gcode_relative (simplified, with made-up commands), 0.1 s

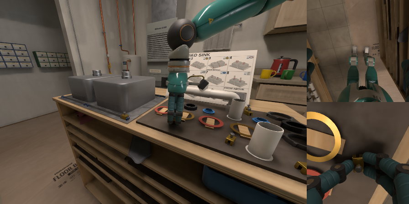R 336 -334 31, 0 1 -100, -55 84 1, 12, tips 0 -14 145, 12 15 146, -12 15 146. L 468 71 349, 0 0 -100, 0 -100 0, 126, tips 0 75 145, 12 -74 147, -12 -74 147. Base. Head -46 20. Camera 172 -67 198, 65 -67 -34, -72 -70 0

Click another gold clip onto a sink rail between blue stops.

T1 G91 G1 X0.7 Y-0.7 Z2.0 A0.0 B0.0 C0.0 S0.0
